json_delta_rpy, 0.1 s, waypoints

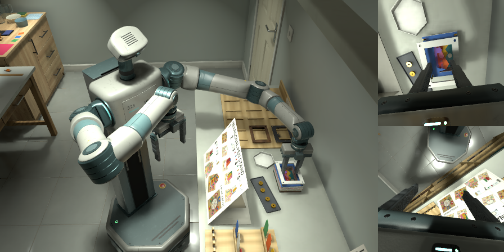R 360 -45 336, 0 0 -100, 0 100 0, 128. L 700 394 96, -1 -1 -100, 70 72 -2, 51. Base. Camera 1036 -586 1227, -54 52 -67, 71 71 -3

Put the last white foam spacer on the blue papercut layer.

{"right": {"position": {"x": -0.6, "y": 0.6, "z": 0.2}, "rotation": {"roll": 0.1, "pitch": 0.0, "yaw": 0.0}}, "left": {"position": {"x": 11.2, "y": -1.4, "z": -2.9}, "rotation": {"roll": 0.8, "pitch": -0.8, "yaw": -0.7}, "grip": 0.42}, "base": {"forward": 0.2, "left": -0.4, "turn_left": 0.0}}
